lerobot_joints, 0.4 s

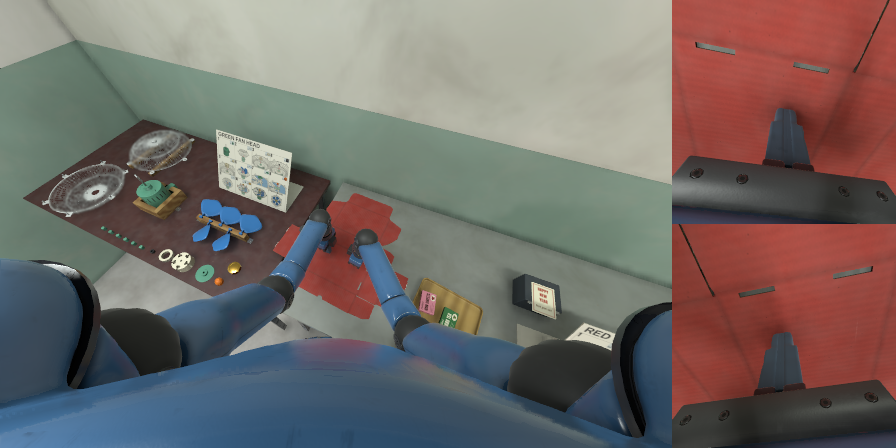R joints -20 10 75 4 -81 -46, 475 -51 26, 4 10 -99, -92 40 0, 0. L joints -15 22 59 6 -81 -99, 527 69 26, -4 -10 -99, 92 -40 0, 0. Torso joints 777. Base. Camera 99 5 911, 54 4 -84, 7 -100 0
{"right_j1.pos": -20.3, "right_j2.pos": 9.9, "right_j3.pos": 75.1, "right_j4.pos": 4.5, "right_j5.pos": -81.2, "right_j6.pos": -46.4, "right_grip.pos": 0, "left_j1.pos": -15.3, "left_j2.pos": 21.6, "left_j3.pos": 58.5, "left_j4.pos": 6.0, "left_j5.pos": -81.2, "left_j6.pos": -99.2, "left_grip.pos": 0, "t1.pos": 776.8, "forward.pos": 0.0, "left.pos": 0.0, "turn_left.pos": 0.0}

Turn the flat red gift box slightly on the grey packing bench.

{"right_j1.pos": -20.3, "right_j2.pos": 10.8, "right_j3.pos": 71.3, "right_j4.pos": 4.5, "right_j5.pos": -78.3, "right_j6.pos": -46.7, "right_grip.pos": 0, "left_j1.pos": -15.2, "left_j2.pos": 23.0, "left_j3.pos": 53.4, "left_j4.pos": 6.1, "left_j5.pos": -77.6, "left_j6.pos": -99.6, "left_grip.pos": 0, "t1.pos": 776.6, "forward.pos": 0.0, "left.pos": 0.0, "turn_left.pos": 0.0}
